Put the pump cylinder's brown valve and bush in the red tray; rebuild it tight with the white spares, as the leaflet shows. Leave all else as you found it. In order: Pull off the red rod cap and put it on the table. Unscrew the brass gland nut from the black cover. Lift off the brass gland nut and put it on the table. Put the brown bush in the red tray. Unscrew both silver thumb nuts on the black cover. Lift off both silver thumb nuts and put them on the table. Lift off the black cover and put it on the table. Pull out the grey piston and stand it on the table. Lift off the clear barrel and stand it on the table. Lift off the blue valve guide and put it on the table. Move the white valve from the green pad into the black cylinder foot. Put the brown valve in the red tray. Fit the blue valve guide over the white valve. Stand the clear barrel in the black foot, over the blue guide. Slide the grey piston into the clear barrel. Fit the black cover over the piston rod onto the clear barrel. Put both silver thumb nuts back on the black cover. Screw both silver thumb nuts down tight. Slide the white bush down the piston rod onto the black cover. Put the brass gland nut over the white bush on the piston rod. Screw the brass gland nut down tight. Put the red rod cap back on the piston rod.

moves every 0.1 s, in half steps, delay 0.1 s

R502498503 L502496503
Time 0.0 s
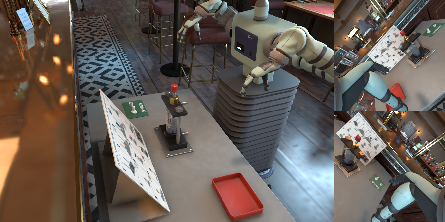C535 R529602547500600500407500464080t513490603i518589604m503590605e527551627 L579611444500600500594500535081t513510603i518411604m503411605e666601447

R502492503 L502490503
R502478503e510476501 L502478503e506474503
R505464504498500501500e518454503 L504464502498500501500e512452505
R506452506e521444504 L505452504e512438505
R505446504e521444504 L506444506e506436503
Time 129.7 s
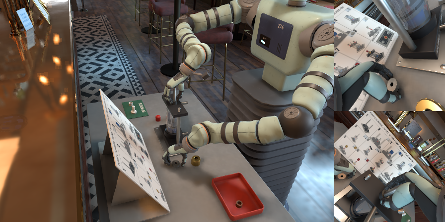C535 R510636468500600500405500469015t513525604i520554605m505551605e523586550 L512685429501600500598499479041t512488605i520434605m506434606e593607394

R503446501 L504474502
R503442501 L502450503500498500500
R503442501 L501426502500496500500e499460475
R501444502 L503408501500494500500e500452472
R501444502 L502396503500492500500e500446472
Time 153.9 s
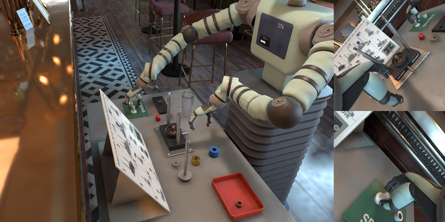C535 R461678519500600500405500469025t513520604i520558605m505558605e531603574 L536661462501600500597499523055t512494604i520427605m506427605e585602397

L426476539501508502500e456482544
L419484515501508502500e468480533
L423498499501508502500e476484523
L434512490501506502500
L457530490501504502500
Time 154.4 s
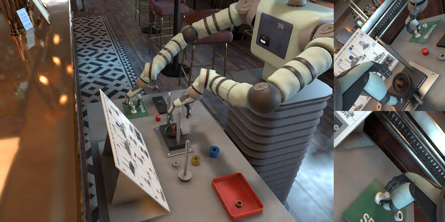C535 R461679519500600500405500469026t513520604i520559605m505559605e531603574 L514659469501600500599499516055t512494604i520427605m506427605e574597409

L479544492501504502500
L494546494
L502538496
L503522498
L503508498
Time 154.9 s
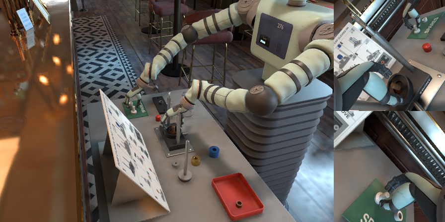C535 R461678519500600500405500469026t513520604i520559605m505559605e531603574 L510670468501600500599499514055t512494604i520427605m506427605e574602413

hold
L502498499
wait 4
L503498498
hold
L503496498
hold
hold
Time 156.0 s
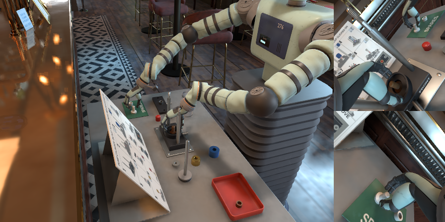C535 R461679519500600500405500469026t513520604i520559605m505559605e531603574 L510670468501600500599499514055t512494604i520427605m506427605e574603413

hold
Rt500505500i500496500m500495500 Lt500494500i500505500m500505500
hold
Ri500496500m500495500 Li500505500m500505500
Rt500504500i500496500m500495500 Lt500495500i500505500m500505500
Rt500503500i500496500m500495500 Lt500496500i500505500m500506500
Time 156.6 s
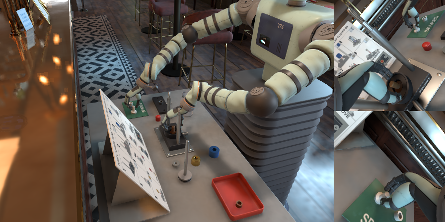C535 R461679519500600500405500469017t513525604i520555605m505553605e531603574 L510670468501600500599499514044t513489605i520432605m506432606e574603413

Rt500504500i500496500m500495500 Lt500496500i500505500m500506500
Rt500504500i500496500m500495500 Lt500496500i500505500m500506500
Rt499500500i500496500m500499500 Lt500496500i500505500m500506500
Rt500499500i500496500 Lt500496500i500505500m500506500
Ri500495500m500501499 Lt500496500i500505500m500506500
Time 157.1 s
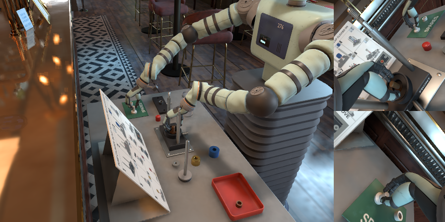C535 R461678519500600499405500469009t513527605i520549605m505549606e531603574 L510670468501600500599499514030t513483605i520440605m506442606e574603413

Rt500503499i499500500m500498499 Lt500496500i500505500m500506500
Rt500508498i499499499m500496499 Lt500495500i500505500m500506500
Rt501509498 Lt500495500i500505500m500506500
Ri500497499m500496499 Lt500495500i500505500m500506500
Rm500496498 Lt500495500i500506500m500506500
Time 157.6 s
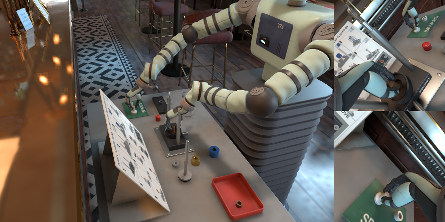C535 R461678519500600500405500469008t513528604i520548605m505549606e531603574 L510670468501600500599499514015t513477605i520448606m506451606e574603413

Rt500507498i499496499 Lt500495500i500506500m500506500
Li500506500m500501499
Lt500500499i500505500
Lt500494498i499502499m499505498
Lt501490497i499504498m499507498
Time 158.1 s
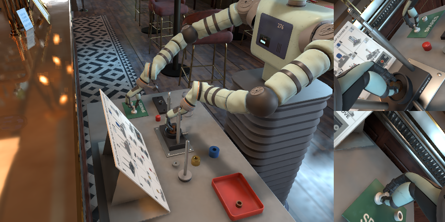C535 R461678519500600500405500469007t513528604i520548605m506548605e531603574 L510670468501600500599499514009t513475605i521453606m506453606e574602413

Li499503498
Lm500505498
hold
hold
R503472501 L503478501
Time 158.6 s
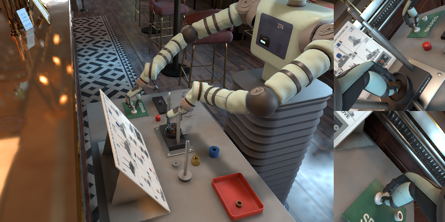C535 R461678519500600500405500469007t513528604i520548605m506548605e531603574 L510670468501600500599499514007t513474604i521453606m506455606e574603413

R503446498502498499500 L503460501
R509422492502496499500 L504450500e493472488
R519408484500494500500t499508498m499495498 L510448501i498505498e493470488
R530406473500494500500t499509497 L525450504498498501500e498478485
R541410460500494500500t500510496i499496498m499494497 L545458506e505488481
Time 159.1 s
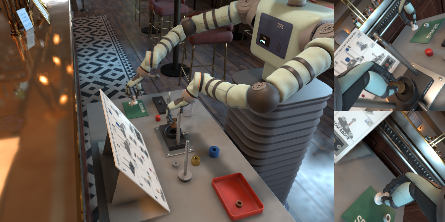C535 R464661516500600500406500466007t513528604i520548605m505548605e529596580 L511659468500600500599500515007t513473604i520453606m506455606e573597410

R548418448500492500500 L563474505500496500500t500490497m499506497e511498480
R555428440499490498500t500510497 L574492500502496499500t500489497i499506498e519508477
R560434437501490497500m500495498 L574502480500494500500t500488497e527510468
R562436436502492499500 L565504457
R562436436500492500500 L554508434499496498500
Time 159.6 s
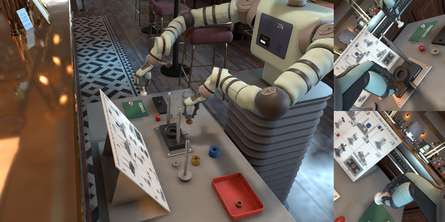C535 R478641502500600500409500459007t513529604i519548605m505548605e527587581 L528656466499600500598501518006t513473604i520453606m505455606e578597403

R562436436499492498500e484472465 L544510416499494498500
R562438436501490497500e484466461 L541510408499494498500
R561438438502490499500 L540510407500496500500
R561436438500492500500 L540510407500496500500
R561440438500492500500t500508498i500496499 L542510406499494498500e571466447
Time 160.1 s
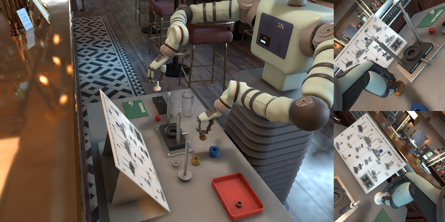C535 R494624484500600500413500451007t513529604i519548605m505548605e523579572 L540659443499600500597501523006t513472605i520453606m505455606e594594386

R561450438500490500500t499506498i500497499m500496498 L540510407499494498500e569464455
R558468440499490498500 L539510408500494500500e572462460
R548512451499490498500 L540508407500494500500t500491497m500505497e571460467
R535558468500492500500t500508498m500495498 L540508407500494500500t500493498i499506498m500504498e570460473
R518586487500494500500t500507498m500496498 L538510410t500492498e563466481
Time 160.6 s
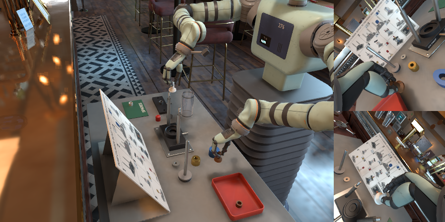C535 R509620469500600500417500444007t512528604i520548605m505548605e521575558 L551662416500600500596500528006t513473605i520453606m505455606e615584374

R504596500498494501500 L535508414499496498500e556464485
R500598504t500509498m500495498 L528504433499496498500e543472491
R500600504500496500500t500510497i499497499m500494498 L521502453498496501500t500490497e527482495
R502600503500496500500i499496499 L512500477t500491497i498505498
R502596503498496501500m499494497
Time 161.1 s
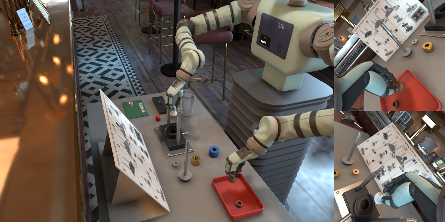C535 R510647467500600501420501440007t512529604i520548605m505548605e524592556 L559665397500600500595500531006t513473605i521453606m505455606e629575370

R500578504498496501500 L501496502t500492498
R500554504
R500530504
R502514503t500508498i499497499
Rt500506498m501496498
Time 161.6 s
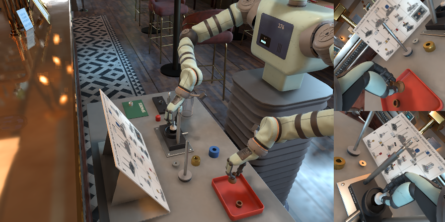C535 R510664468500600500421500439006t512529604i520548605m504548605e529602555 L559665397500600500595500531007t512473605i520453605m505455606e629575370

R501500502i500497499
hold
Ri500498499
hold
hold
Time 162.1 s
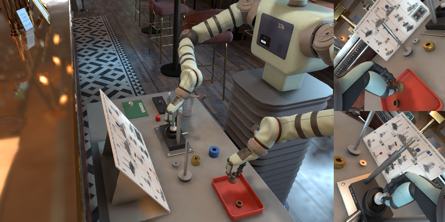C535 R510664467500600500421500439007t512528604i520548605m506548605e529603555 L559665397500600500595500531007t512473605i520453605m505455606e629575370

hold
hold
R501496506 L500498504
hold
L500496504
hold
